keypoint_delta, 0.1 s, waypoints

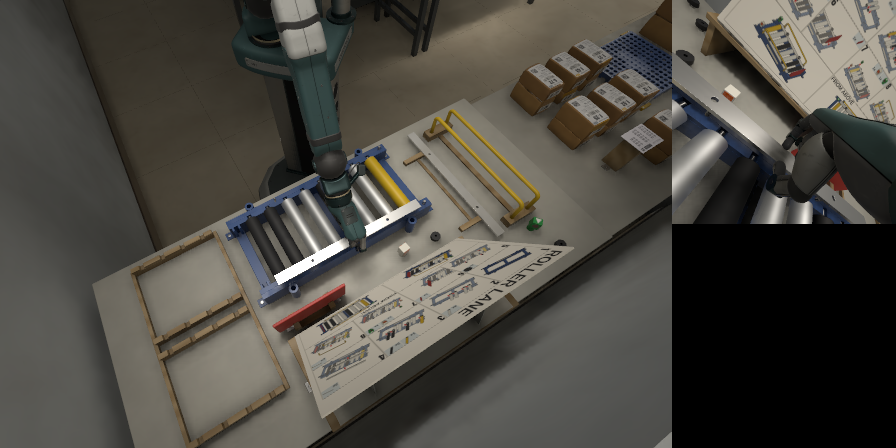R 18 813 350, -7 100 -4, 44 -1 -90, 10, tips 17 28 107, 18 65 109, 5 40 64. Base. Camera 902, -3 90 44, 100 3 0

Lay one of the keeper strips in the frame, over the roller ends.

R498513499504501491496501509t500505497i500490495m500501501 B500500500
